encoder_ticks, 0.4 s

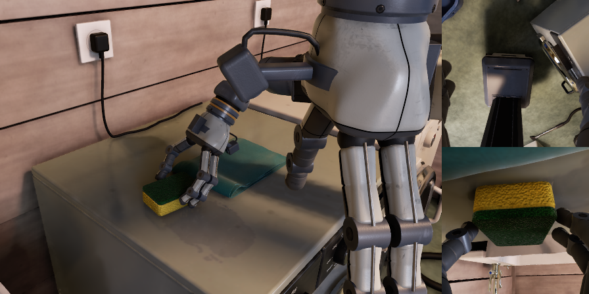R joints 38 83 174 39 -70 -167, 652 -458 29, 56 31 -77, -49 87 -1, 79, tips 0 -49 146, 12 48 147, -12 48 147. L joints -23 110 167 0 -110 113, 557 -50 250, 0 0 -100, 0 -100 0, 126, tips 0 75 145, 12 -74 147, -12 -74 147. Torso joints 634. Camera 670 155 427, -14 -88 -46, -99 14 3
2482,2988,174,2494,1255,143,79,0,-49,146,12,48,147,-12,48,147,1781,3301,167,2047,796,3338,126,0,75,145,12,-74,147,-12,-74,147,634

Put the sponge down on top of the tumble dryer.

2506,3042,162,2487,1198,158,96,0,-57,146,12,56,147,-12,56,147,1781,3300,167,2047,796,3338,126,0,75,145,12,-74,147,-12,-74,147,634
